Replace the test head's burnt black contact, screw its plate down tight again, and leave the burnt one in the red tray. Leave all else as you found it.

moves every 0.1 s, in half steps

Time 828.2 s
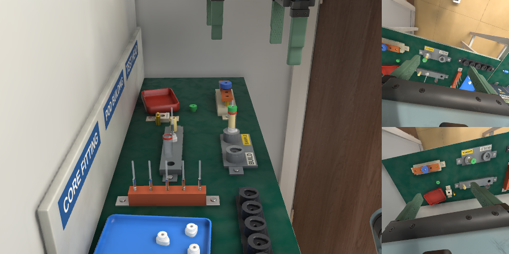C527 R510550457500600500504500400110e559504515 L537548411500600499504499400110e567509342

hold
B500501500
B501504500
B503509499
B504514499
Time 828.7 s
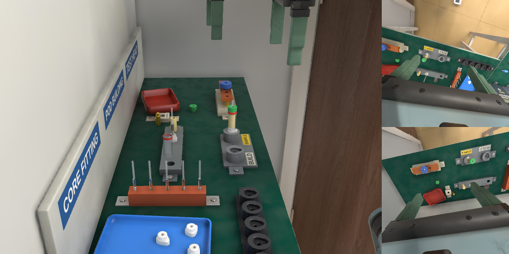C527 R510550456500600500504500400110e559504514 L536548410500600499504499400110e566509341

B505519499
B506523499
B507526498
B508528498
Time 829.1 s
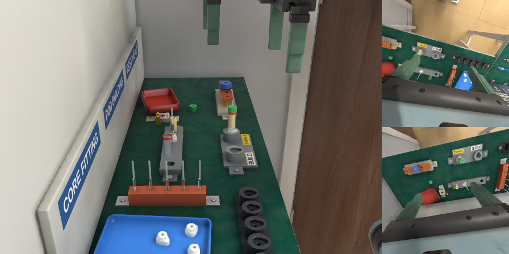C527 R507550447500600500503500400110e557504505 L534548400500600499503499400110e563509332

B509531498
B510534498
B511536497
B511537497
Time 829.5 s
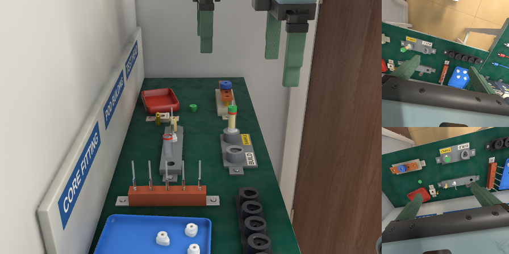C527 R504550433500600500503500400110e554504491 L530548387500600499503499400110e559509318

B510537498
B510537498
B511537497
B511536497
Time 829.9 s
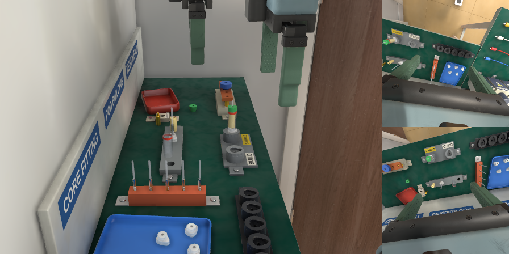C527 R500550418500600500502500400110e550504475 L525548371500600499502499400110e554509302

B510534498
B509532498
B508530498
B507527498
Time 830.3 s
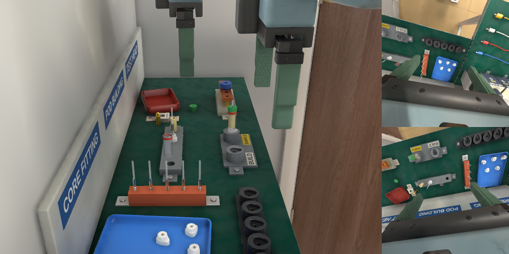C527 R496550404500600500501500400110e547504461 L521548358500600499501499400110e550509288

B506523499
B506519499
B505515499
B503510499
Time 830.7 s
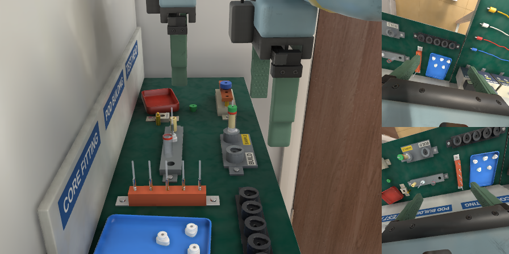C527 R494550396500600500501500400110e545504453 L519548349500600499501499400110e547509280

B501506500
hold
hold
hold
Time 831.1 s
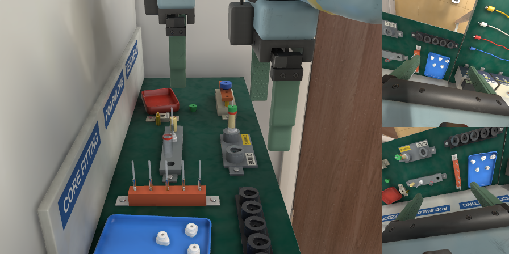C527 R493550395500600500501500400110e544504451 L519548348500600499501499400110e547509278

hold
hold
hold
hold
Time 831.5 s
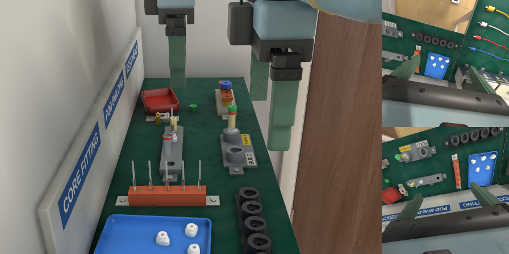C527 R493550395500600500501500400110e544504451 L519548348500600499501499400110e547509278

R506504518500524500460
R512510537500554500460
R515514553500578500460
R518516561500596500460
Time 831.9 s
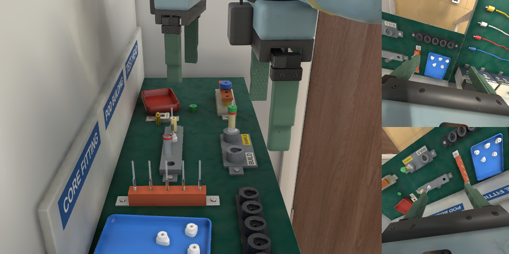C527 R495552402500600500467500406077e546506458 L519548348500600499501499400110e547509278

R518518561500604500467
R518516559500604500500
R517514555500606500500
R517514553500606500500
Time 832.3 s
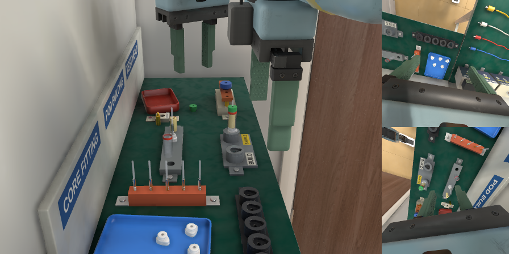C527 R500555414500600500410500457044e552509469 L519548348500600499501499400110e547509278

R515514553500606500500
R515516551500604500500
R515514549500606500500
R515514549500606500500
